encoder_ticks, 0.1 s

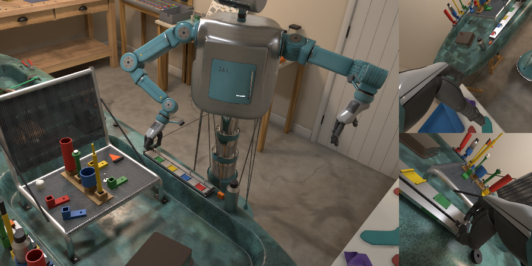R joints 16 59 -75 119 -13 -79 113, 298 -315 8, 8 -5 -100, 85 -52 9, 5, tips 19 31 106, 18 60 108, 7 44 69. L joints 71 71 -48 86 91 -94 -27, 431 460 355, -23 20 -95, -73 61 31, 96, tips 15 12 123, 21 -106 124, 4 -106 125. Torso joints 467. Base. Camera 1650 159 1066, -82 -15 -55, -23 97 6
2228,2721,1200,3401,1902,1154,3335,5,19,31,106,18,60,108,7,44,69,2853,2860,1501,3032,3079,978,1740,96,15,12,123,21,-106,124,4,-106,125,467,0,0,2048

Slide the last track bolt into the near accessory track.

2228,2721,1200,3401,1902,1154,3335,7,18,31,106,18,62,107,6,44,73,2853,2859,1501,3032,3079,978,1741,96,15,12,123,21,-106,124,4,-106,125,467,0,0,2048
